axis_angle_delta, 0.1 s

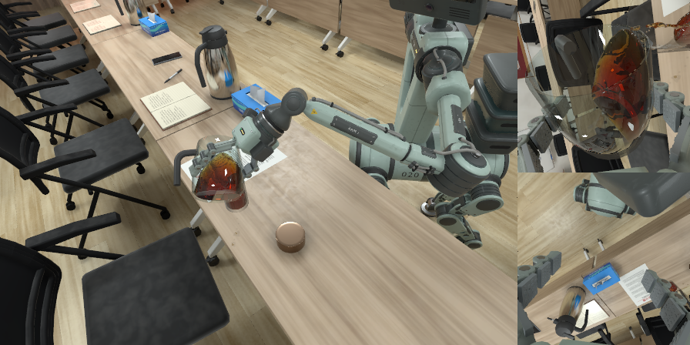R 334 10 469, 0 0 -100, 0 100 0, 116. L 601 621 210, 72 33 -61, -44 -47 -77, 108. Camera 342 1063 697, 23 -68 -70, -97 -21 -12

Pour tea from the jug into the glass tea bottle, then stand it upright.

right position: 0.0 -0.1 0.0
left position: -0.1 -0.2 0.7; rotation: -0.97 -0.24 0.00 8.2; gripper: 9.8
